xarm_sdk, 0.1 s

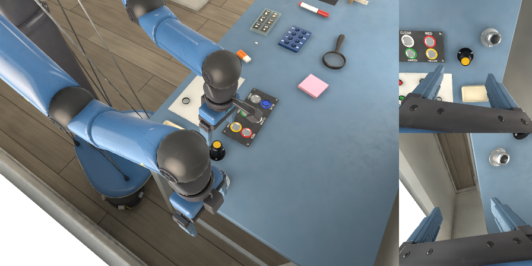R 685 -298 198, 16 -2 -99, 21 98 1, 94. L 618 -82 148, 0 -1 -100, -29 -96 1, 80. Camera 749 -426 767, -24 44 -87, 90 44 -3
right.set_servo_cartesian([684.6, -298.5, 197.8, 179.3, 9.3, 167.9])
right.set_gripper_position(850)
left.set_servo_cartesian([618.2, -81.7, 148.5, 179.7, -0.3, -17.1])
left.set_gripper_position(727)

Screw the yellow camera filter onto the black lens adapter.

right.set_servo_cartesian([684.8, -298.6, 197.6, 179.3, 9.3, 167.9])
left.set_servo_cartesian([618.6, -81.8, 164.0, 179.7, 0.0, -17.1])
